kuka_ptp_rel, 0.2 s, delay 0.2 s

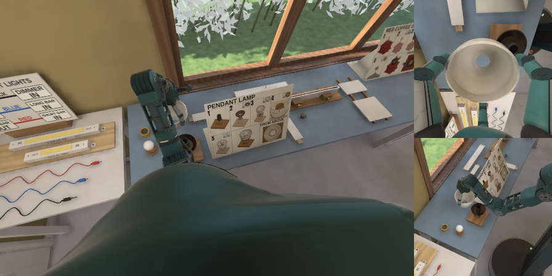R joints -7 30 110 -25 -105 -155, 536 14 1041, 1 0 -100, -85 52 -1, 128, tips 0 -74 153, 62 36 153, -62 36 153. Torso joints 734. Base. Camera 91 -17 1610, 44 -13 -89, -28 -96 0

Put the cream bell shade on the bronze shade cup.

PTP_REL {A1 0.83, A2 -3.77, A3 6.48, A4 0.07, A5 -2.32, A6 -1.67}
GRIP(113.6)
